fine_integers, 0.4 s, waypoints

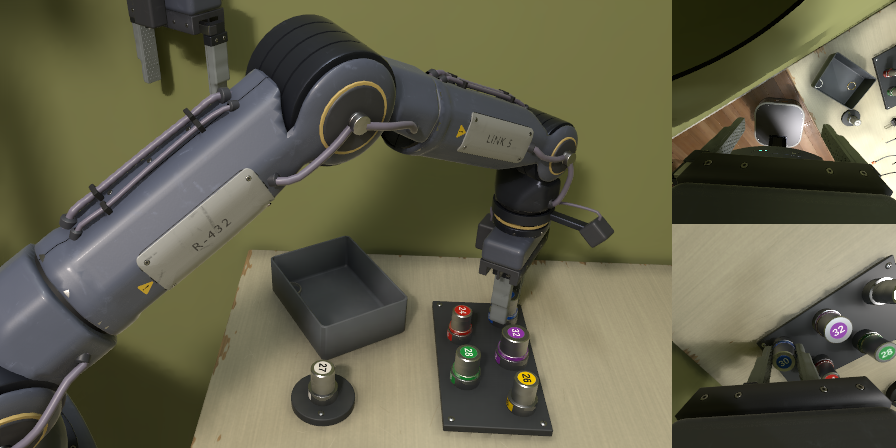R 607 -386 36, 0 0 -100, -99 -11 0, 32. L 446 -10 286, 0 0 -100, 0 -100 0, 110. Camera -46 -632 586, 66 52 -54, 62 -78 0
60732,-38603,3634,23349,-20989,-73,3182,44577,-1047,28636,-31415,-12,33,11000

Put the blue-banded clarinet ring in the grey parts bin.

60710,-38640,5551,23342,-20985,-77,0,44598,-1058,28625,-31422,-10,17,11000
